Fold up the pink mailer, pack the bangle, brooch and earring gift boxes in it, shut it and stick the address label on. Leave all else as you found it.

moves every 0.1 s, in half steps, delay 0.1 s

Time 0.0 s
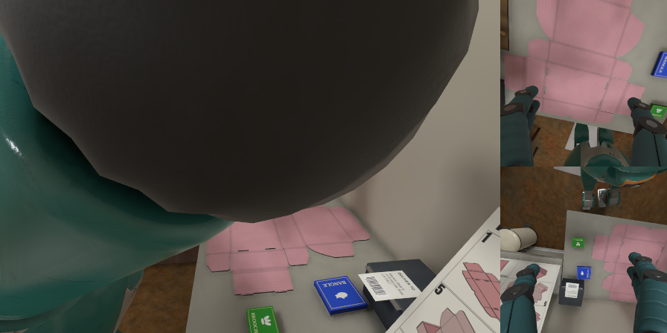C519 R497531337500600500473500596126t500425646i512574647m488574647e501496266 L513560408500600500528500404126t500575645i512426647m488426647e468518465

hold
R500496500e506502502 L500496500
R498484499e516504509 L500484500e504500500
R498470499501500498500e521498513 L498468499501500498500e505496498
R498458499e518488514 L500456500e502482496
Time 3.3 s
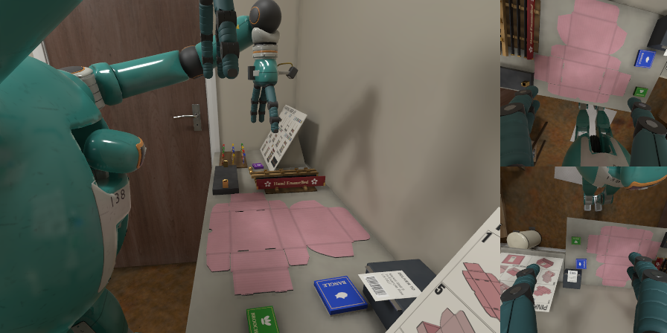C519 R491496343500600500477500597126t500425646i512574647m488574647e490472276 L509525413500600500524500403126t500575645i512426647m488426647e458488462

B490534483
B490536482
B490536482
B490536482
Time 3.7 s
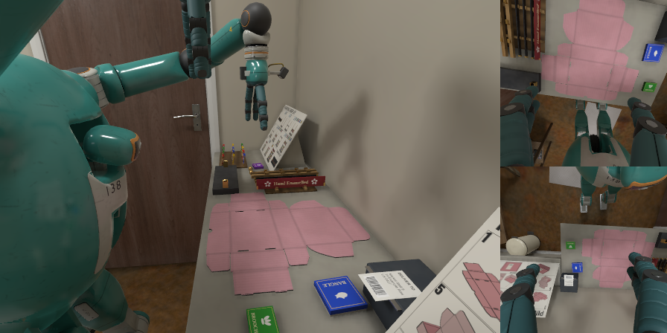C519 R482496352500600500482500598126t500425646i512574647m488574647e478472285 L504525421500600500518500402126t500575645i512426647m488426647e456488472

B491535482
B491534483
B491531484
B492528486
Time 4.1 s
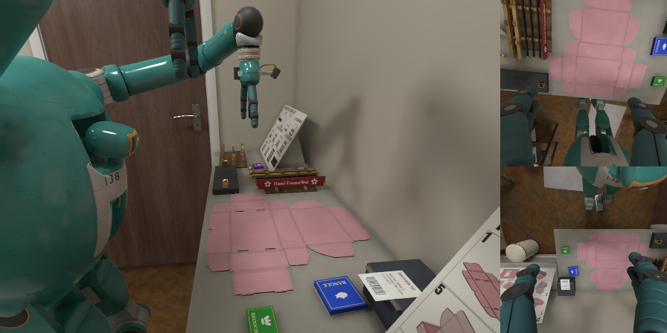C519 R474496362500600500487500599126t500425646i512574647m488574647e467472295 L500525430500600500513500401126t500575645i512426647m488426647e454488483

B493524488
B494520490
B496515492
B497510495
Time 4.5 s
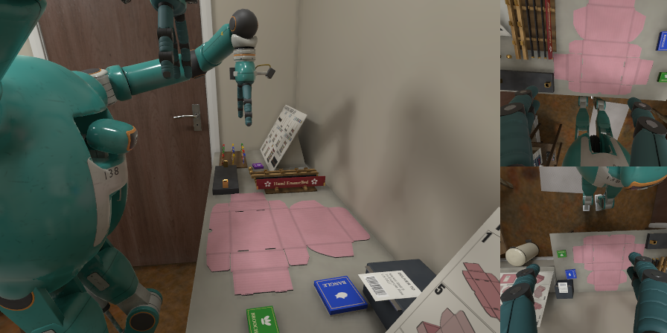C519 R469496368500600500491500600126t500425646i512574647m488574647e459472302 L497525435500600500510500400126t500575645i512426647m488426647e453488491

B499505497
hold
hold
hold
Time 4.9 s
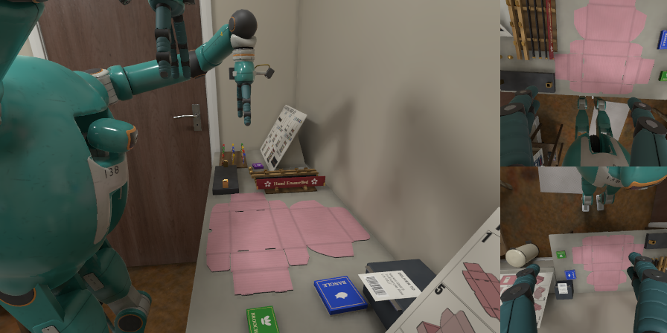C519 R468496369500600500491500600126t500425646i512574647m488574647e457472304 L497525436500600500509500400126t500575645i512426647m488426647e453488492

hold
hold
hold
hold
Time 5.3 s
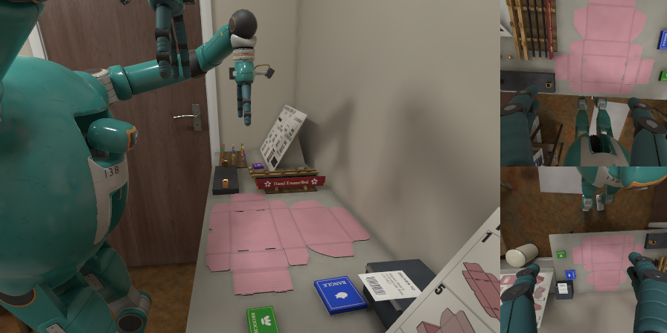C519 R468496369500600500491500600126t500425646i512574647m488574647e457472304 L497525436500600500509500400126t500575645i512426647m488426647e453488492

E498504
E488522
E475548
E466567
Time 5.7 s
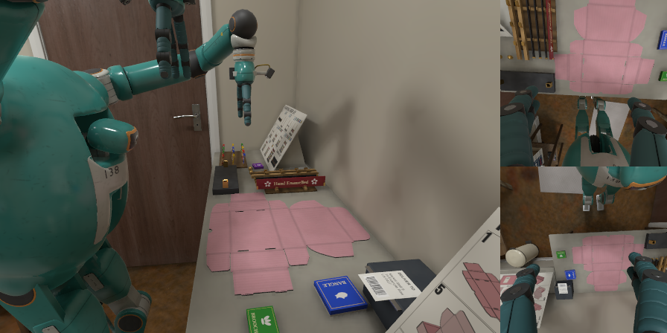C519 R468496369500600500491500600126t500425646i512574647m488574647e457472304 L497525436500600500509500400126t500575645i512426647m488426647e453488492

E467565
E477544
hold
hold
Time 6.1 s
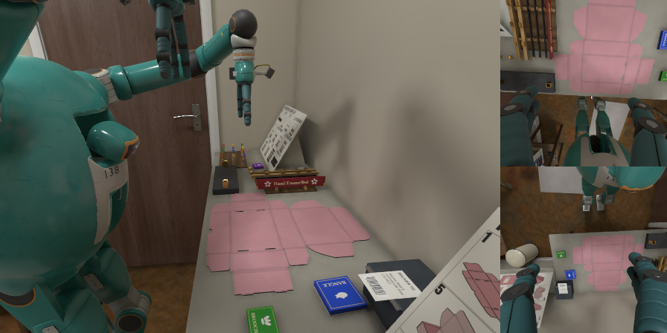C519 R468496369500600500491500600126t500425646i512574647m488574647e457472304 L497525436500600500509500400126t500575645i512426647m488426647e453488492

hold
hold
hold
hold
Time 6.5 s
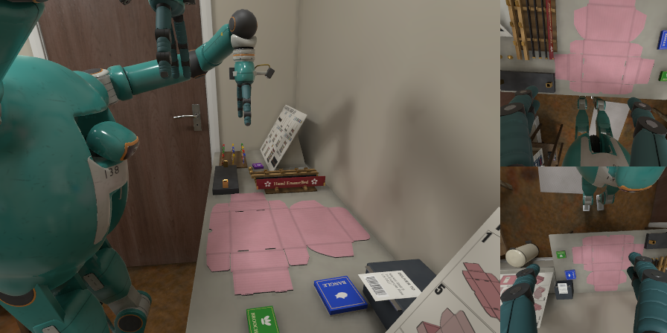C519 R468496369500600500491500600126t500425646i512574647m488574647e457472304 L497525436500600500509500400126t500575645i512426647m488426647e453488492

hold
hold
hold
hold
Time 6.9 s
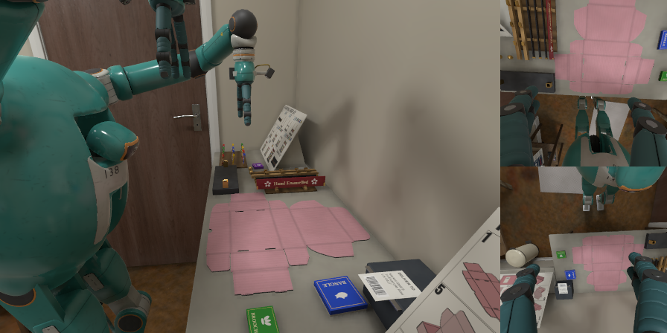C519 R468496369500600500491500600126t500425646i512574647m488574647e457472304 L497525436500600500509500400126t500575645i512426647m488426647e453488492

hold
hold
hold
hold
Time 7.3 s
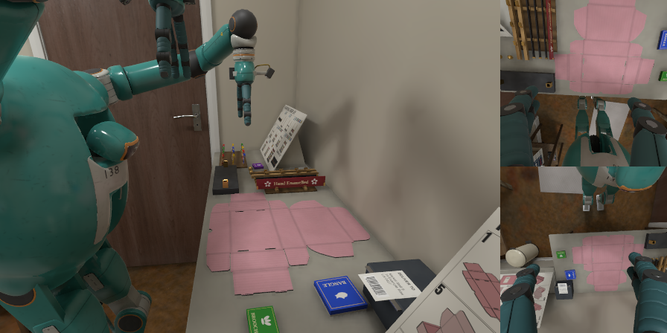C519 R468496369500600500491500600126t500425646i512574647m488574647e457472304 L497525436500600500509500400126t500575645i512426647m488426647e453488492

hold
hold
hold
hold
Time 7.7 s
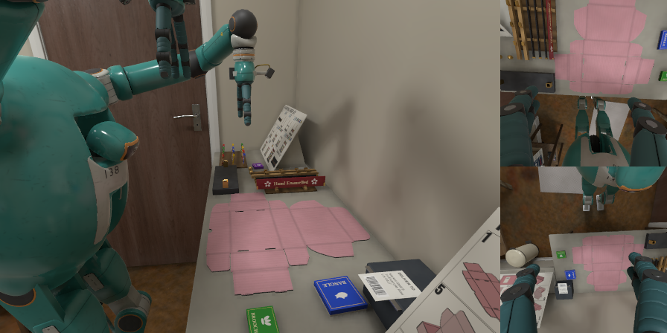C519 R468496369500600500491500600126t500425646i512574647m488574647e457472304 L497525436500600500509500400126t500575645i512426647m488426647e453488492

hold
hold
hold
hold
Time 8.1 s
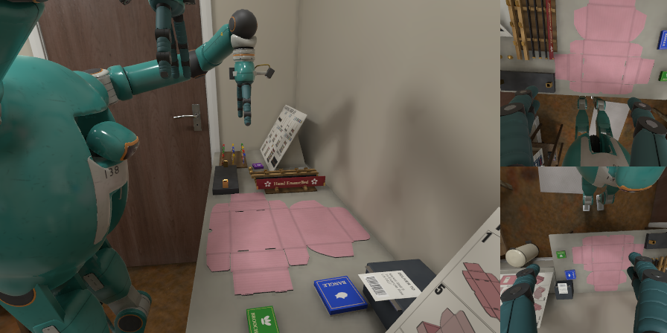C519 R468496369500600500491500600126t500425646i512574647m488574647e457472304 L497525436500600500509500400126t500575645i512426647m488426647e453488492

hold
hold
R514518501t500505500i500495500m500495500e498502496 Lt500495500i500505500m500505500
R530540503t500512500i500488500m500488500e494502490 Lt500488500i500512500m500512500
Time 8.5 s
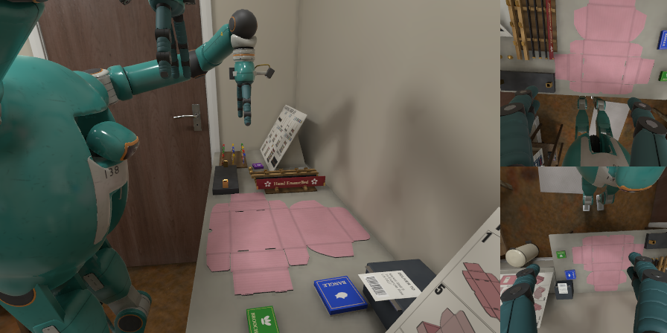C519 R468496369500600500491500600126t500425646i512574647m488574647e457472304 L497525436500600500509500400126t500575645i512426647m488426647e453488492

R546560504e493500488 Lt500488500i500512500m500512500
R556572505t500510499i500489499m500489499e494500490 Lt500490500i500511500m500511500
R560578505t500507500i500489500m500489500e506514496 Lt500493500i500511500m500511500
R560578505t500506500i500489500m500489500e516532503 Lt500494500i500511500m500511500
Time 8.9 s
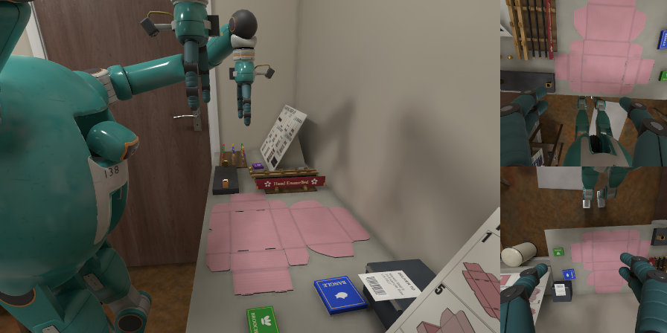C519 R479510370500600500491500600104t500438646i512560647m488560647e456472303 L497525436500600500509500400104t500562646i512440647m488440647e453488492

R560580505502500500500t500505500i500488500m500488500e522540507 Lt500494500i500511500m500511500
R560580507t500506500i500489499m500489499e520540509 Lt500494499i500511499m500511499
R560584505t500507500i500489494m500489494e523544513 Lt500493500i500511495m500511495
R560576507t500508500i500488489m500488489e521540515 Lt500492499i500512490m500512490
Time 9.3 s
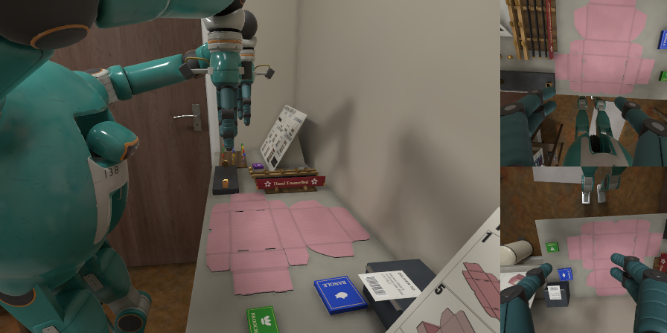C519 R492528372499600501491499600084t500445646i512546646m488546646e460480304 L497525436500600500509500400084t500554646i512453646m488453646e454488492

R560580505t500509499i500487485m500487485e521542519 Lt500492500i500513485m500513485
R560580505t500509496i500490489m500490489e519542521 Lt500491496i500510488m500510488
R560576507t500509493i500496494m500496494e519540523 Lt500491492i500503493m500503493
R560582507t500509489i500498498m500498498e521552527 Lt500491489i500502497m500502497
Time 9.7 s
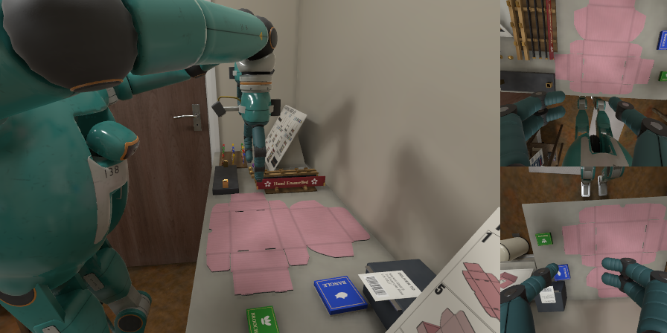C519 R505545373499600501491499600058t500456644i512531632m488531632e465489309 L497525436500600500509500400058t500544644i512469632m488469632e453487492

R560580507t500512488 Lt500489488i500499500m500499500
R560576505502500498500t500511496i500495498m500495498 Lt500489497i500504499m500504499
R560580505t500498503i500499500m500499500 Lt500502502i500501500m500501500
R558578507t500498500i500501500m500501500 Lt500501499
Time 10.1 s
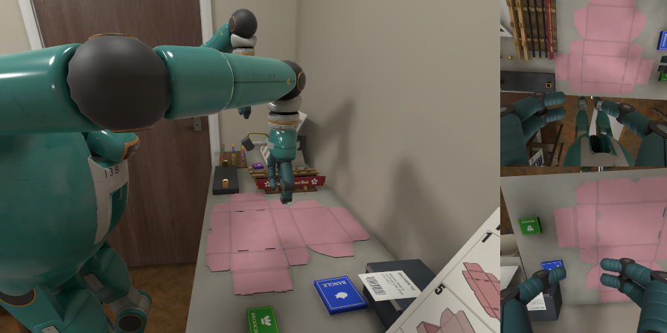C519 R518563374499600501491498600042t500469633i512528630m488528630e469500316 L497525436500600500509500400044t500531633i512470631m488470631e453488492

R546560506t500500495i500502501m500502501 Lt500500495
R532540504t500504495i500498499m500498499 Lt500495496i500504499m500504499
R516520501t500510497i500493498m500493498 Lt500490496i500509497m500509497
Rt500499500i500499500m500499500 Lt500500499i500501500m500501500
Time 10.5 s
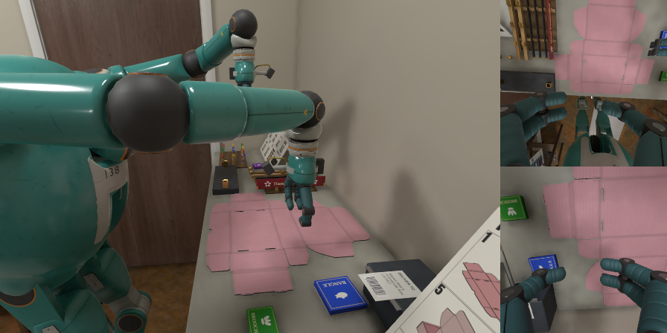C519 R527574375499600502491498600043t500468631i512529630m488529630e472508324 L497525436500600500509500400042t500531631i512472630m488472630e453488492

Rt500499499i500503501m500503501 Lt500501499i500497501m500497501
hold
hold
Rt500500499 L500502498
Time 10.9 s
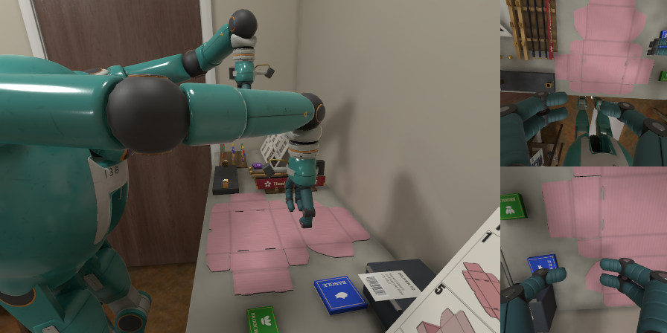C519 R527575375500600502491498600043t500469630i512529631m488529631e472509325 L497525436500600500509500400042t500531630i512471630m488471630e453488492

L500502494496502500500
L498506490494504500500
L499508484490506502500e498502504
L497510478486508501500e498502506
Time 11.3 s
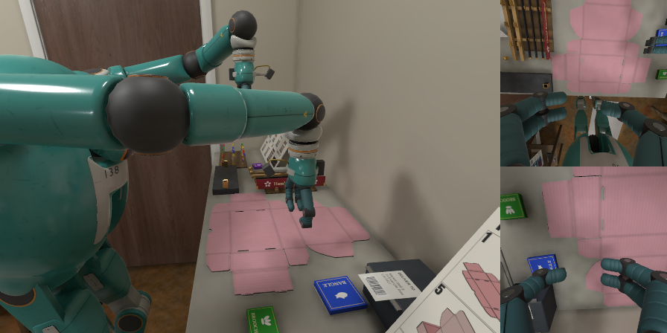C519 R527575375500600502491498600044t500469629i512530631m488530631e472509325 L497526434500600497507497400043t500531630i512471631m488471631e454488493

L497510472482510499500e498506508
L496514466480512501500e498510510
L494512462476512501500e498510510
L494512456472512499500e497512512
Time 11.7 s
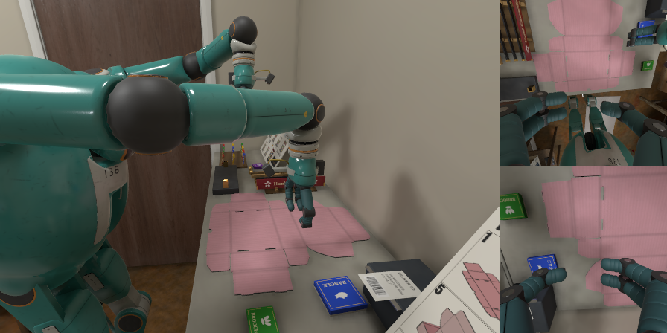C519 R527575375500600502491498600044t500469629i512530631m488530631e472509325 L496528427498599483499483401043t500531630i512470631m488470631e453489494

L492508452468514498500e495514514
L491508447466514498500e495516514
L491504443462512498500e493516516
L491498441458510496500e493516516
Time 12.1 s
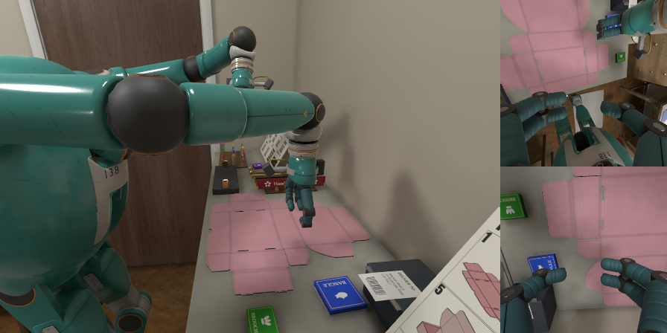C519 R527574375500600502491498600044t500469629i512530631m488530631e472509324 L494530415497592460489460409043t500531630i512470631m488470631e452492496

L493492444456510496500e493518518
R500500500 L495486444454508496500e493518518
L497482446452504494500e493522520
L500474450452498492500e489520519
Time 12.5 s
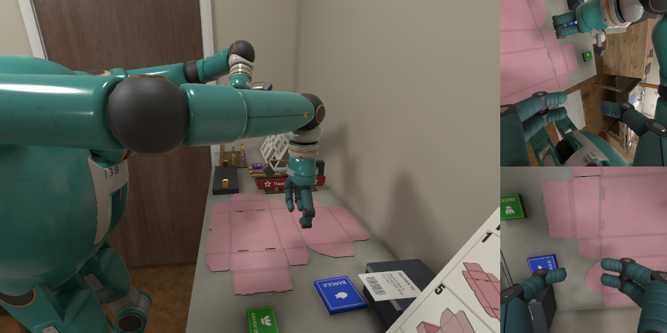C519 R527575375500600502491498600044t500469629i512530631m488530631e472509325 L493528402496574433482433428043t500531630i512470631m488470631e451496500

L504470456452494492500e489522519
L512464463452490492500e489522519
L521468473452484492500e489524521
L531464483452478492500e487522521
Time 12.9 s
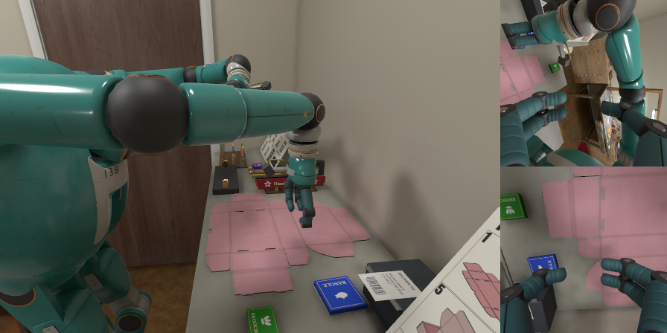C519 R527575375500600502491498600044t500469629i512530631m488530631e472509325 L495520392504546411480413455043t500531630i512470631m488470631e449500504

L538466496456472492500e485524521
L546472508460466492500e485524521
L551478522464460494500e483524521
L558490537468456496500e483524521
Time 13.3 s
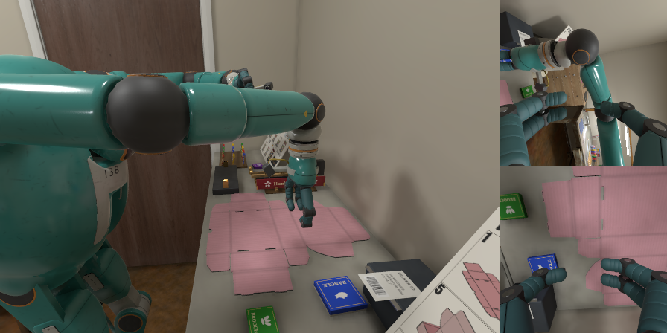C519 R527575375500600502491498600044t500469629i512530631m488530631e472509324 L504513392527515405482404479043t500531630i512470631m488470631e446505508

L564492545468452504500
L574492550459446528500
L584476548437446555500
L592480550416446576500
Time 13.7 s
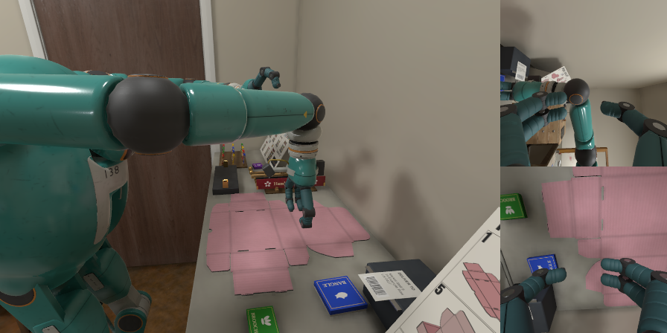C519 R527575375500600502491498600044t500469629i512530631m488530631e472509325 L520509402560496420499400504043t500531630i512470631m488470631e444511511

L589504558404448585500
L577532564402448589500
L561560565404448591500
L541584560408448590500
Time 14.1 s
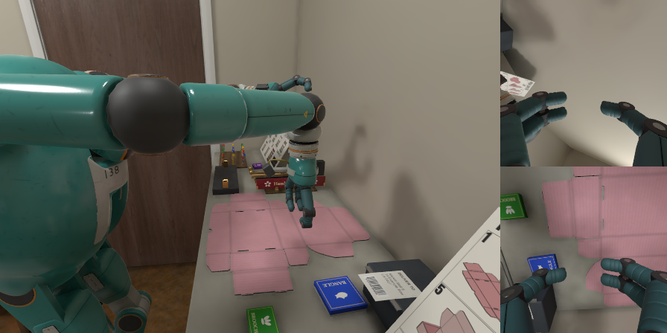C519 R527575375500600502491498600044t500469629i512530631m488530631e472509325 L539513416588501453539443572043t500531630i512470631m488470631e446522506

L520606551416448588500
L502622542432450587500
L492628538462460580500
L490626536493474572500e515488483
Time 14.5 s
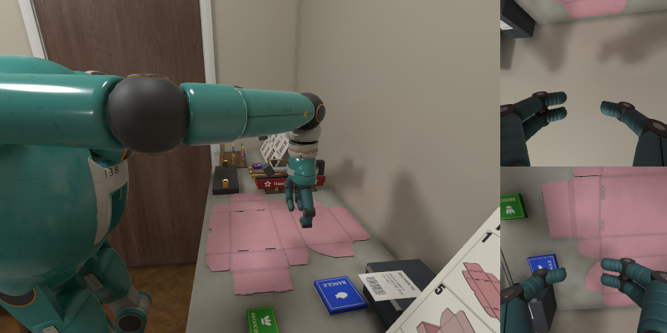C519 R527575375500600502491498600044t500469629i512530631m488530631e472509325 L542538427588542476519516597043t500531630i512470631m488470631e447533499

L488612539513486563500e519470487
L482594543519492557500e519466487
L476578543517494553500e517466487
L470562541514494549500e515468489
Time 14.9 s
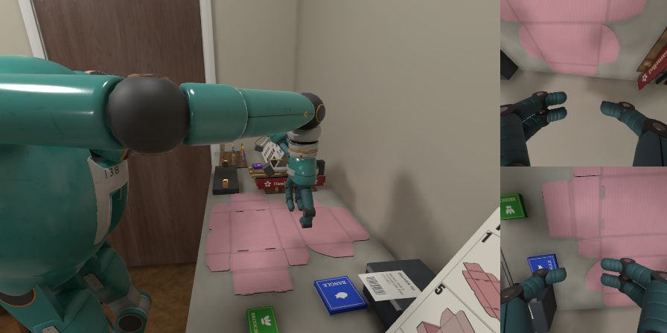C519 R527575375500600502491498600044t500469629i512530631m488530631e472509324 L538562436562578489501513599043t500531630i512470631m488470631e450529496

L468548539512496545500e513470489
L466538536508496542500e513472489
L466526532506496538500e510474490
L469518529504498534500e510478490
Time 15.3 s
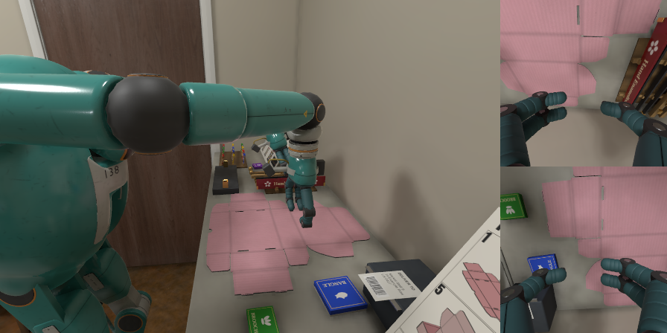C519 R527574375500600502491498600044t500469629i512530631m488530631e472509325 L531572445533594497495505600043t500531630i512470631m488470631e453523494

L473512525503498530500e508480490
L475506521501498526500e506482490
L477502517501498524500e506484492
L481498513499498520500e506486492
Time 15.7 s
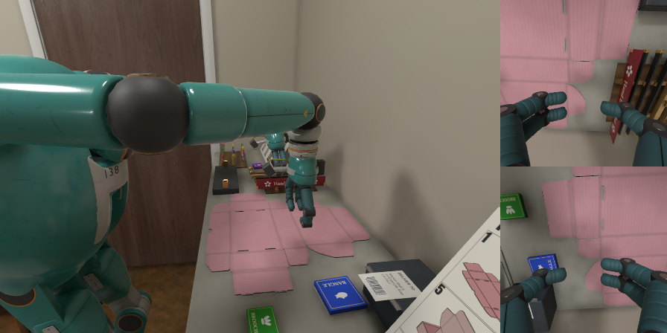C519 R527574375500600502491498600044t500469629i512530631m488530631e472509325 L524575450513599499493502600043t500531630i512470631m488470631e455518492

L484500509499498516500e504490494
L490494508500498510500e502488496
L492500506500500508500e502494498
L494500504500500506500
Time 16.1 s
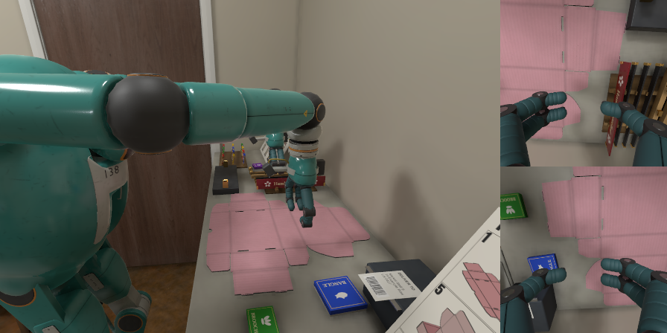C519 R527574375500600502491498600044t500469629i512530631m488530631e472508325 L521574452502600499491502600043t500531630i512470631m488470631e456516491

hold
hold
hold
hold
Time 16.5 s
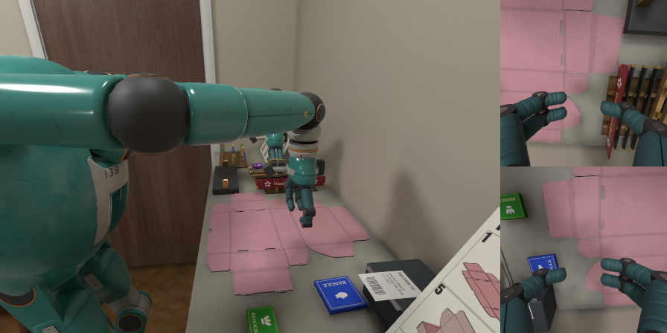C519 R527574375500600502491498600044t500469629i512530631m488530631e472509324 L520574452500600498491502600043t500531630i512470631m488470631e456515491

Li500508504m500508504
hold
Li500515495m500515495
Li500516493m500516493
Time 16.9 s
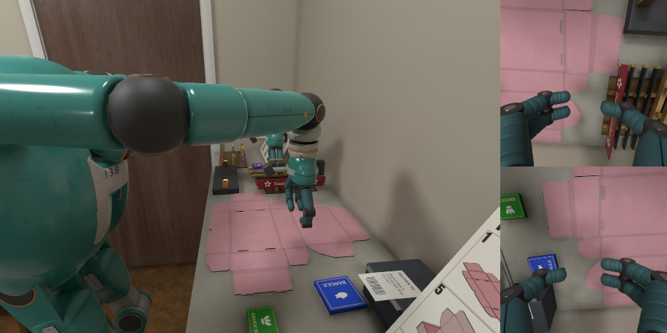C519 R527575375500600502491498600044t500469629i512530631m488530631e472509324 L520574452500600498491502600038t500531630i512476634m488476634e456515491

Li500516492m500516492
Li500514491m500514491
Li500514490m500514490
Li500513489m500513489
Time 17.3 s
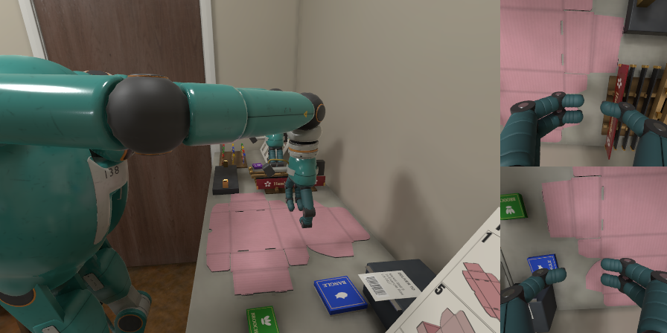C519 R527575375500600502491498600044t500469629i512530631m488530631e472509324 L520574452500600498491502600019t500531630i512494624m488494624e456515491

Li500512489m500512489
Li500510489m500510489
Li500510490m500510490
Li500509491m500509491
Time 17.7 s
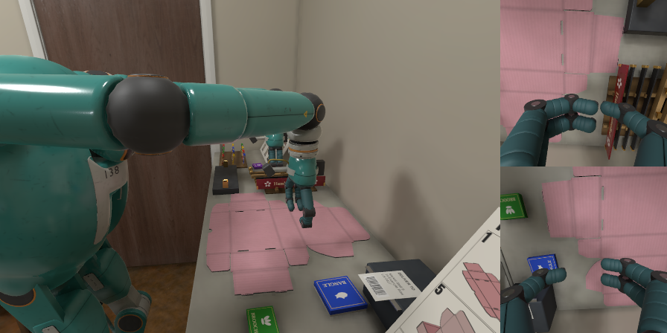C519 R527575375500600502491498600044t500469629i512530631m488530631e472509324 L520574452500600498491502600005t500531630i512508611m488508611e456515491

Ri500492504m500492504 Li500508492m500508492
Li500508492m500508492
Ri500488499m500488499 Li500507493m500507493
Ri500484493m500484493
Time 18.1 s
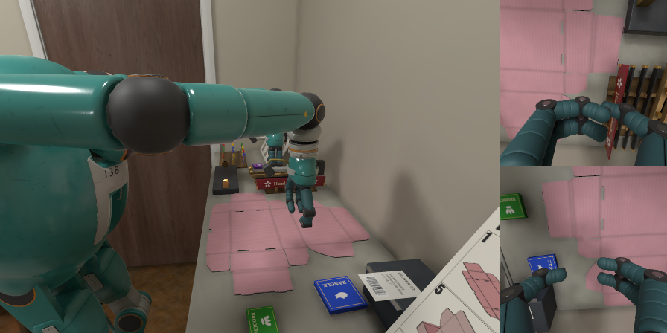C519 R527575375500600502491498600038t500469629i512524634m488524634e472509324 L520574452500600498491502600000t500531630i512518601m488518601e456515491

Ri500484492m500484492
Ri500485491m500485491
Ri500486490m500486490
Ri500487489m500487489
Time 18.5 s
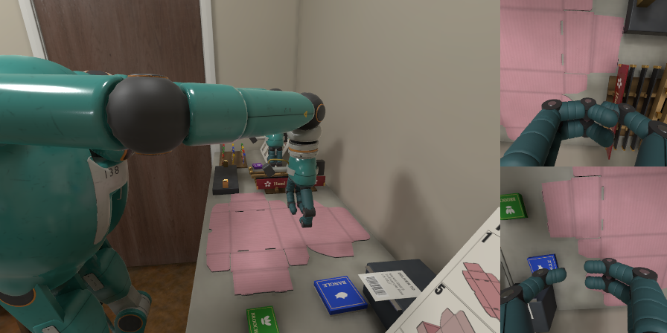C519 R527575375500600502491498600021t500469629i512507625m488507625e472509324 L520574452500600498491502600000t500531630i512521598m488521598e456515491

Ri500488489m500488489
Ri500489488m500489488
Ri500490489m500490489
Ri500491491m500491491
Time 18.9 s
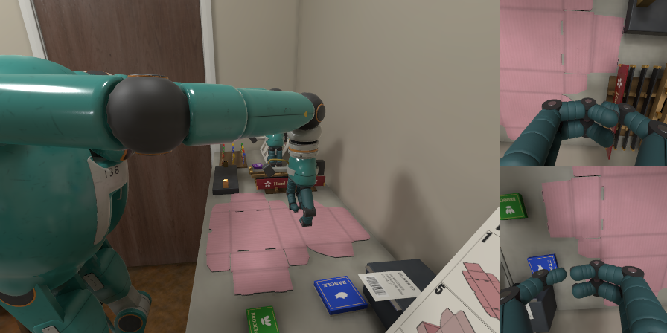C519 R527575375500600502491498600007t500469629i512493611m488493611e472509324 L520574452500600498491502600000t500531630i512521597m488521597e456515491

Ri500491492m500491492
R500502500i500492493m500492493 L500502500
R500516498i500492492m500492492 L500516498
R500534498 L500534498
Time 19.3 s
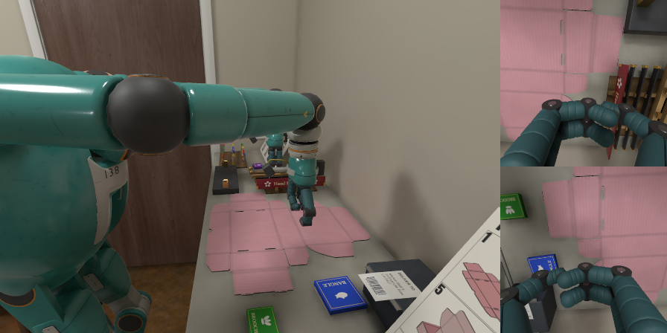C519 R527575375500600502491498600000t500469629i512483602m488483602e472509324 L520575452500600498491502600000t500531630i512521597m488521597e456515491

R500554496 L502554498
R500566494 L502564498
R500570494e496530502 L502568498
R500570494e496530504 L502570498
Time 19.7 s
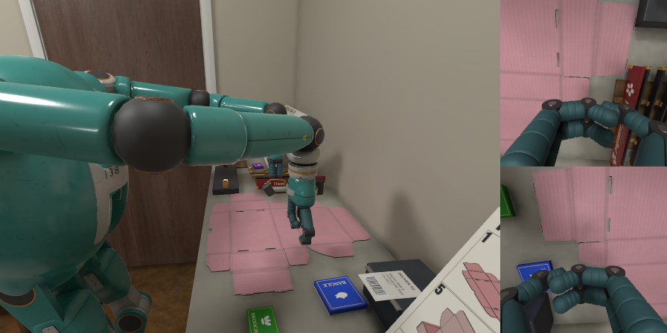C519 R527587374499600502491498600000t500469629i512478598m488478598e471515325 L521587452500600498491502600000t500531630i512521597m488521597e456521489

R500568496500500498500e496534508 L500570498
R500568498 L498568498
R500554500 L500552500
R500538500 L500536500
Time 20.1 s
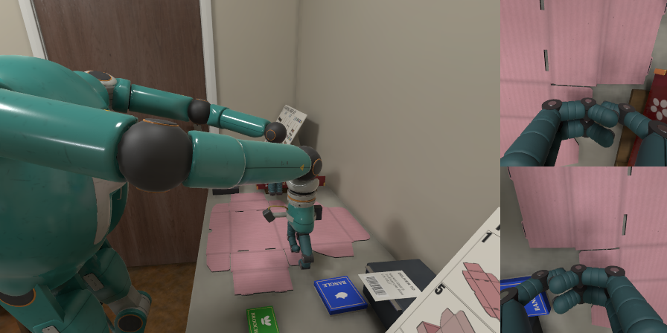C519 R527602373500600502491498600000t500469629i512478597m488478597e471522327 L521602451500600498491502600000t500531630i512521597m488521597e455528485

R502518498 L500518500
R500506500
Lt500501501
hold
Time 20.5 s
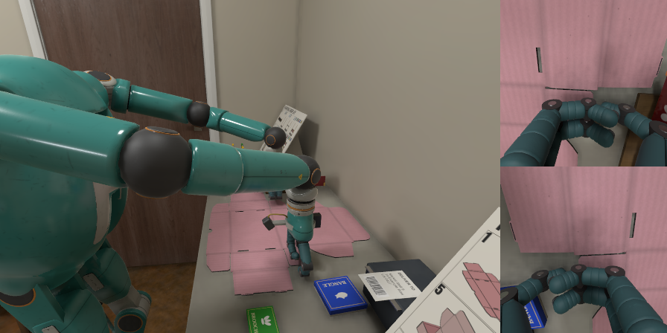C519 R527605373500600502491498600000t500469629i512478597m488478597e470525329 L521604452500600499491501600000t500530628i512521597m488521597e455530484

hold
L500504492
L501504486
L501504482
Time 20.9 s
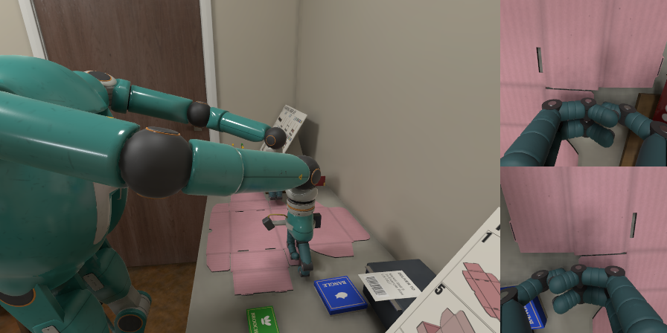C519 R527605373500600501491499600000t500469629i512478597m488478597e470525329 L521604451500600499491501600000t500531628i512521597m488521597e455531484

L501504482
L501504482
L501504484
L501504486
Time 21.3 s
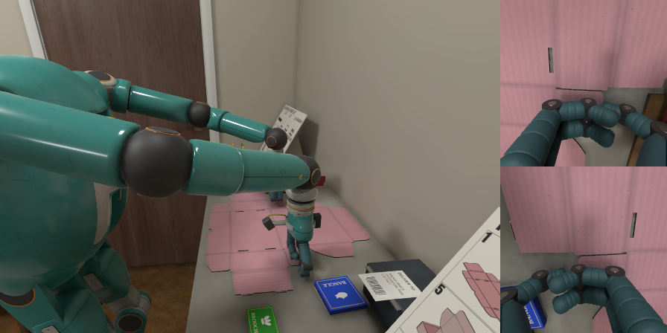C519 R527605373500600501491499600000t500469629i512478597m488478597e470525329 L521604448500600499491501600000t500531628i512521597m488521597e456531481

L501504488
hold
hold
hold
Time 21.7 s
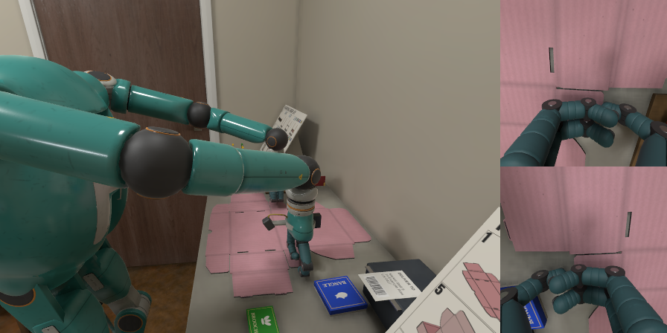C519 R527605373500600501491499600000t500469629i512478597m488478597e470525329 L522604447500600499491501600000t500531628i512521597m488521597e456531480

R498502506
R495502514
R495502520
R497502520 L500504496
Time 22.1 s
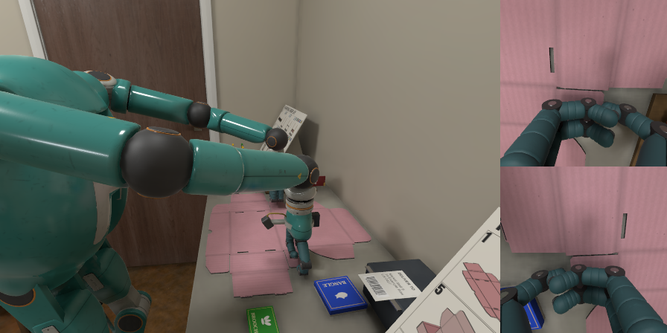C519 R526605375500600501491499600000t500469629i512478597m488478597e470525329 L522604447500600499491501600000t500531628i512521597m488521597e456531480

R499502516502502500500 L500504492
R499502514 L501504488498502500500
R500496510 L501498488496502500500
R500488508504500500500 L500490490
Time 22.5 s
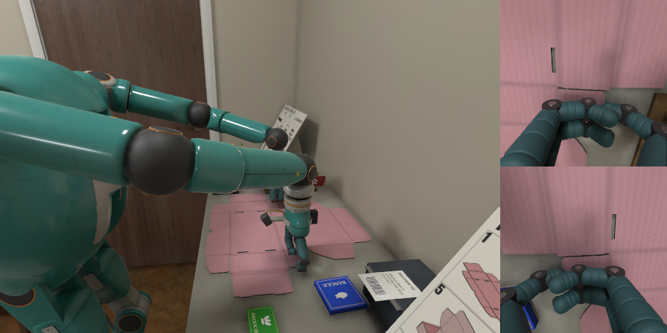C519 R526605377501600502492499600000t500467629i512478597m488478597e471525331 L522604446500600499492501600000t500533629i512521597m488521597e456531480

R500484506506500500500 L500486494492500500500
R500482504510500500500 L500484496490500500500
R498482504514500503500 L500482496486500499500
R498482506516498503500 L498480492484500499500
